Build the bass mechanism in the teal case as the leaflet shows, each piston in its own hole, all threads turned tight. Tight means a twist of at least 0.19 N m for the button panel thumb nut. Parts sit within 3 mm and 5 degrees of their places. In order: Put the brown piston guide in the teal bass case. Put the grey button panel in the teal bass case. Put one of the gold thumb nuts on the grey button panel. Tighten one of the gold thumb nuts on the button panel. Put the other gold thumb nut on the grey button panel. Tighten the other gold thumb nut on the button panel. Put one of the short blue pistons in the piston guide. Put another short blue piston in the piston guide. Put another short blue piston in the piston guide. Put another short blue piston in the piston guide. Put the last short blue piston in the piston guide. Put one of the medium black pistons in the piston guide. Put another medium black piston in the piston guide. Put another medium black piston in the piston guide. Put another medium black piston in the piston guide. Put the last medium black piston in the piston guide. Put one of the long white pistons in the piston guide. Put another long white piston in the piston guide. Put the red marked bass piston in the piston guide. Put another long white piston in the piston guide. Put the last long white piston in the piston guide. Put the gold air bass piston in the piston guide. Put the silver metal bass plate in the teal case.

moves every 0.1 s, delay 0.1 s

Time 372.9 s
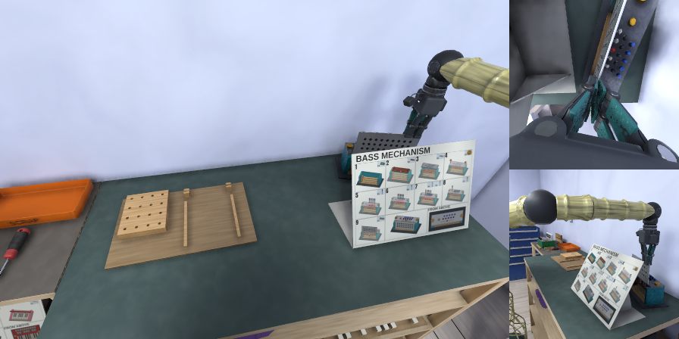C540 R643614440501600502512498599003e660556320 E495541

hold
hold
R498498500
R498497500
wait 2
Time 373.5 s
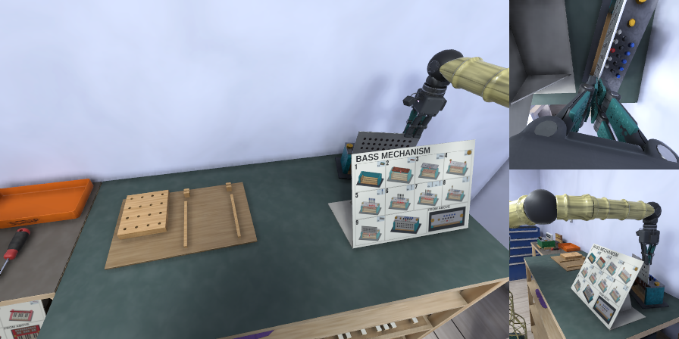C540 R642613440501600502512498599003e660556320 E495541

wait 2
R499500500
R499502500
R500503500
R500503500501500500500
